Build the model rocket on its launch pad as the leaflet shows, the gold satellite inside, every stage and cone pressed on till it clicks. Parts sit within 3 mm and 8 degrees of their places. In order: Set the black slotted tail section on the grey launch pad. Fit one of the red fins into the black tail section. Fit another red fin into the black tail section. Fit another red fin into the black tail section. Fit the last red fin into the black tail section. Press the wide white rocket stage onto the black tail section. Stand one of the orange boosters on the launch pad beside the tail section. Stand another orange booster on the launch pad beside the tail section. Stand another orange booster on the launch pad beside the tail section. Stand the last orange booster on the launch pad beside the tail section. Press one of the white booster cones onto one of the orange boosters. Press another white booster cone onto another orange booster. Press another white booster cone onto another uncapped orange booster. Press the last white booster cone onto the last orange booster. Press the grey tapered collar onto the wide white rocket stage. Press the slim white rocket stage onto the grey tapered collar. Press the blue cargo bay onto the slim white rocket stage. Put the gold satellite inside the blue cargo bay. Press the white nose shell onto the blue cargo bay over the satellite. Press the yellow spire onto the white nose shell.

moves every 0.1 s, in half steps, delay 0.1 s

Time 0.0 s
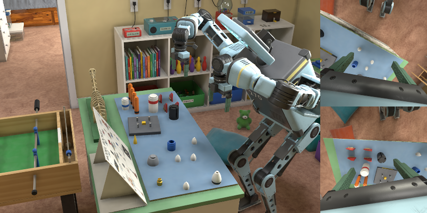C529 R530708726499600499553500415110e563653796 L573710635500600500552500414110e626669582

hold
B505500496
B518501486
B533502474
B542502468
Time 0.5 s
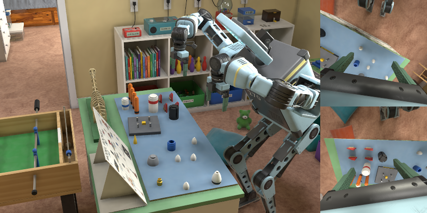C529 R527707727499600499550500414110e562653796 L568710636499600500549500413110e622669581

B539502470
B527501480
hold
hold
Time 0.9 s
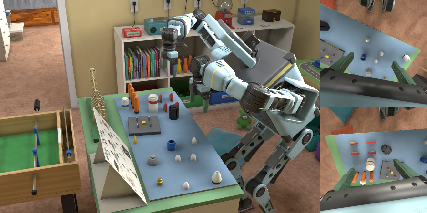C529 R515708728500600500544500410110e557653795 L549711634501600501543500410110e598669576

hold
hold
hold
hold
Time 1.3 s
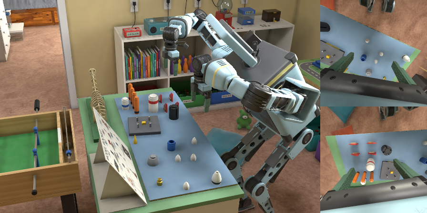C529 R517708729499600500544500410110e557653795 L550710635500600500543500410110e598669576

hold
hold
hold
hold
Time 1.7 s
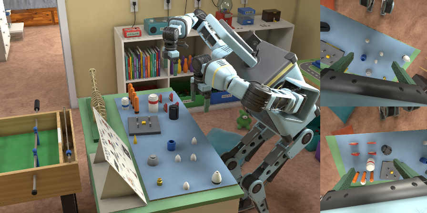C529 R517708729499600500544500410110e557653795 L550710635500600500543500410110e598669576

hold
R500500504500502500500
R499502510500504500500
R496502516498506500500
R495504522498508502500e512508516
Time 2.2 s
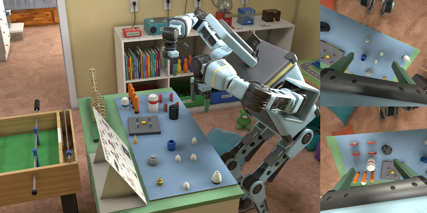C529 R517708730499600499542500409110e557653796 L550710635500600500543500410110e598669576

R495506526498510502500e516508518
R496508530496512500500e516514522
R496510534496514500500e515520526
R496512536496516500500e517524528
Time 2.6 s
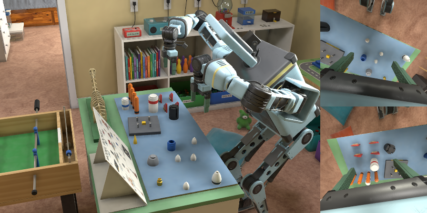C529 R516709735499600497536498407110e560656800 L550710635500600500543500410110e598669576

R498516536494516499500e517530530
R500522536494516499500e519534530
R500526534494516497500e517538530
R500528530492516497500e513542528
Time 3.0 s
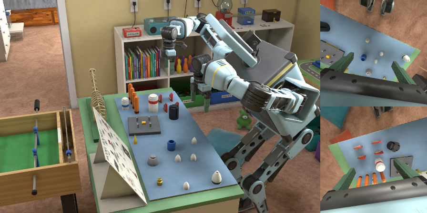C529 R515713743499600493524493403110e564662807 L550711635500600500543500410110e598669576

R501532526491516495500e511546527
R504538521491514495500e507552525
R504542515493512495500e505554523
R504544504493510493500e498556518
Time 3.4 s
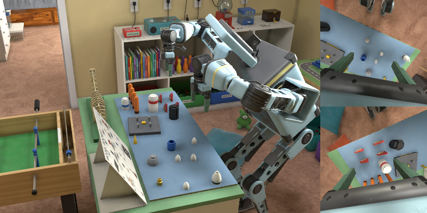C529 R515720749501599486512486402110e566673814 L550710635500600500543500410110e598669576

R505546495491508493500e491560511
R506546487491506493500e487560507
R507544479493504493500e480558500
R507542471495500493500e474556495
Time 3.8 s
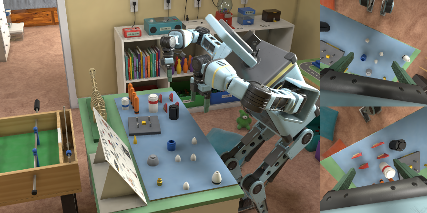C529 R516730748505598479505479402110e565686816 L550711635500600500543500410110e598669576

R506542462495498493500e471552493
R507538457495496493500
R508534451496494496500
R508530449500492498500e457542475
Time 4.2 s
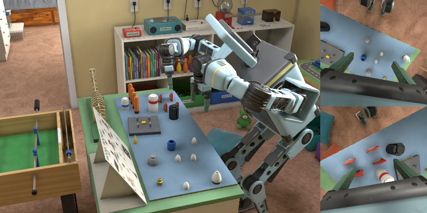C529 R517739740510596475505474403110e559697814 L550710635500600500543500410110e598669576

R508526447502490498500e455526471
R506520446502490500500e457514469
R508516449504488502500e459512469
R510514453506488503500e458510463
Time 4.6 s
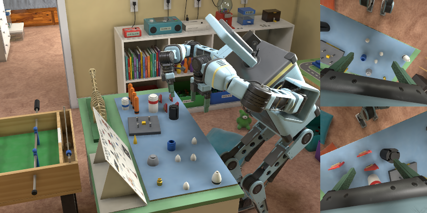C529 R519744729513596476511475404110e549704808 L550710635500600500543500410110e598669576

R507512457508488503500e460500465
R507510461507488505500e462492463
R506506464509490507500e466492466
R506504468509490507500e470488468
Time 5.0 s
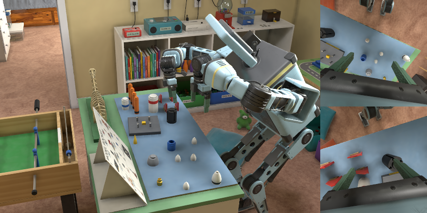C529 R521747719512598483521481404110e541705800 L550711635500600500543500410110e598669576

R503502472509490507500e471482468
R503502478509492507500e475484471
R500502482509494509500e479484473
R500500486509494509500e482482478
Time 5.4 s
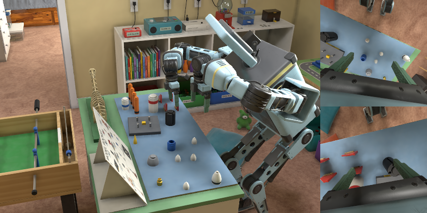C529 R522748713507599491528489405110e534701793 L550711635500600500543500410110e598669576

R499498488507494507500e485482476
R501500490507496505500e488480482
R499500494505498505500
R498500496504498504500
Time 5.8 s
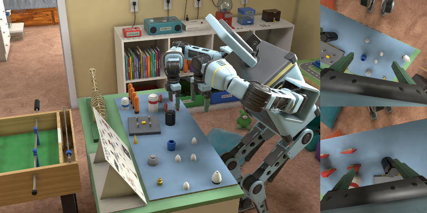C529 R522748710502600497532497405110e531697788 L550710635500600500543500410110e598668576

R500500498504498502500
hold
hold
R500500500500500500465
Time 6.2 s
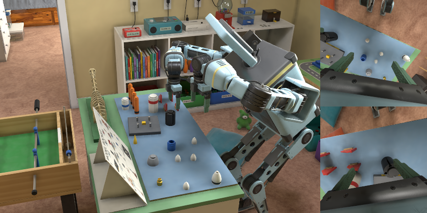C529 R522748709500600500533500406110e530697786 L550711635500600500543500410110e598668576

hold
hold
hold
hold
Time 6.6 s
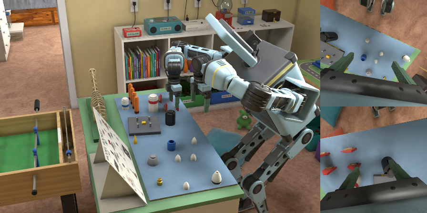C529 R522748709500600500533500406077e530697786 L550710635500600500543500410110e598668576

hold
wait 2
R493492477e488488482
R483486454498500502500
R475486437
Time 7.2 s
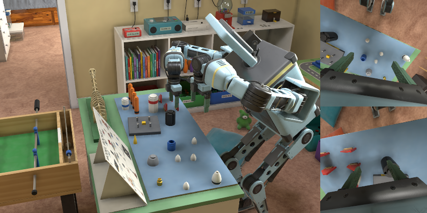C529 R522747707500600500534500406075e529696785 L550710635500600500543500410110e598668576

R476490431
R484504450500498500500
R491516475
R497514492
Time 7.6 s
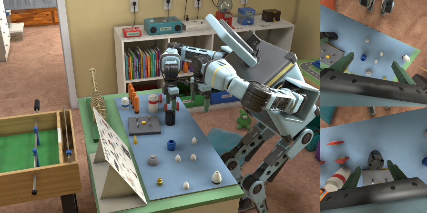C529 R517745694500600499534499406075e523694772 L550710635500600500543500410110e598668576

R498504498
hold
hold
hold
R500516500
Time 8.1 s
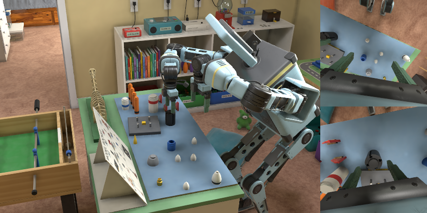C529 R517747693499600499534499406075e522695771 L550710635500600500543500410110e598668576

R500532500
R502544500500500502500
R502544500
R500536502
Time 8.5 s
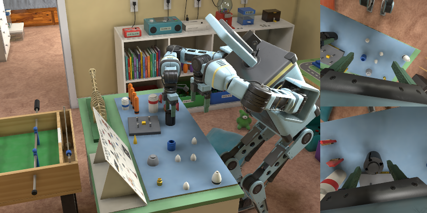C529 R517754693499600499534499406075e522698771 L550711635500600500543500410110e598668576

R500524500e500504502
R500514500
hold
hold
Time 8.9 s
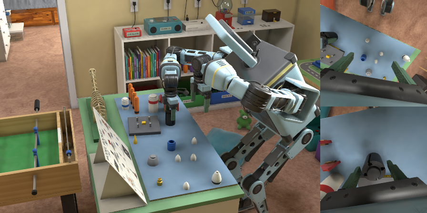C529 R517759693499600499534499406075e522700771 L550710635500600500543500410110e598669576

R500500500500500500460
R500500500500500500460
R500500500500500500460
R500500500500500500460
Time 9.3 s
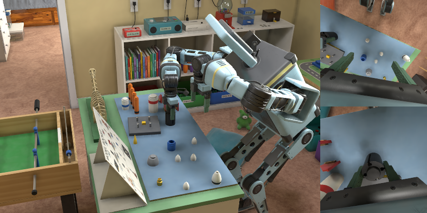C529 R517759693499600499534499406055e522700771 L550710635500600500543500410110e598669576

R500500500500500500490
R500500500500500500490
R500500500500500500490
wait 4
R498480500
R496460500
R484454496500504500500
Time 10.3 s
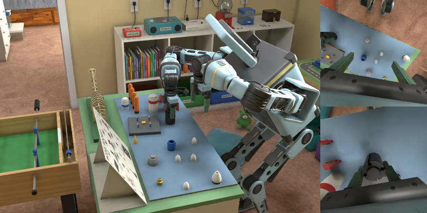C529 R517756693498600498534499406055e522699771 L550711635500600500543500410110e598669576

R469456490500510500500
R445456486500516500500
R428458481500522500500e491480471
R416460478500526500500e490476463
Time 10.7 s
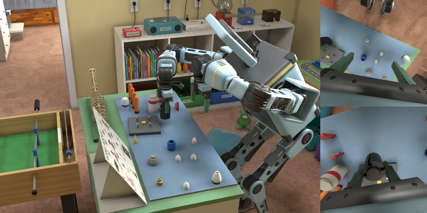C529 R508746691499600499525499403055e521696769 L550710635500600500543500410110e598669576

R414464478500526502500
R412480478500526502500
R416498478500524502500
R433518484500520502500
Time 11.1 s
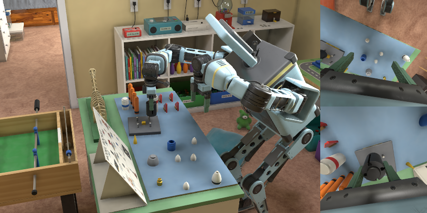C529 R489741685499600499506499400055e519692759 L550711635500600500543500410110e598668576

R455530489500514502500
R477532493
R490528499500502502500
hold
